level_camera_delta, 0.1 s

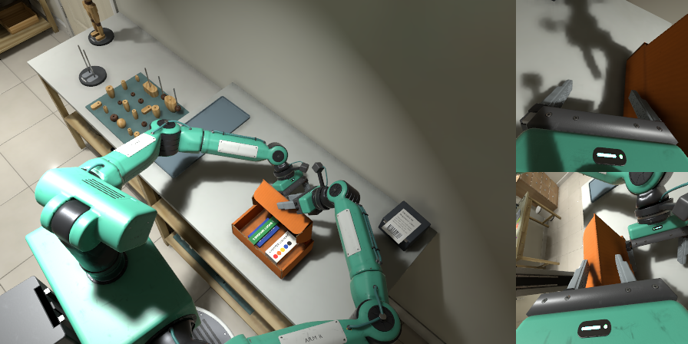R 96 1173 666, -70 65 28, 63 39 66, 50. L 153 1330 736, 42 70 -58, -69 -17 -70, 110. Base. Camera 1380, 0 83 55, 100 0 0

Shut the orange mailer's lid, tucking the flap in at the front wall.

R493505491508502492495 L499500496499502499500 B500500500
